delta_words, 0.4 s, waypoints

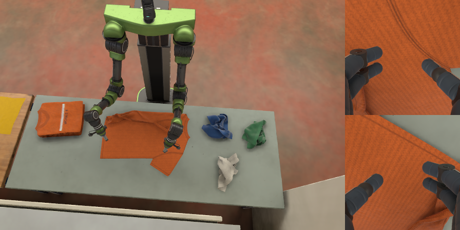R -473 1678 577, 0 100 1, -55 -1 83, 51, tips 0 -34 145, 12 33 147, -12 34 147. L 4 1693 495, 0 100 1, -61 1 -79, 50, tips 0 34 146, 12 -34 147, -12 -34 147. Base. Camera 2599, 1 91 40, 100 -2 0

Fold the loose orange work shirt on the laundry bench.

R left 14 down 15 near 50 cw 9 close 19t500514498i500489498m500488498 L left 3 down 12 near 86 tipnear 1 ccw 10 close 20t500485497i500512497m500512497
